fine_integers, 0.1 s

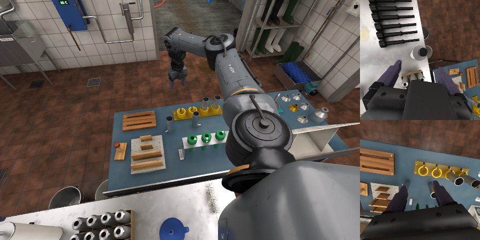R 273 -798 290, 0 0 -100, -81 -59 0, 66. L 668 -1 425, 40 -14 -90, -7 -99 12, 94. Base. Head -83 54. Camera 169 -73 935, 7 -59 -80, -99 -12 0
27279,-79791,29000,-27988,14220,15,6629,66752,-99,42520,29385,-712,6239,9400,0,0,0,-14471,9348

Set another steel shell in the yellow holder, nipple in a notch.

26621,-79369,28400,-27736,14706,15,6629,66735,-108,42508,29386,-710,6236,9400,6,-4,1,-14470,9349
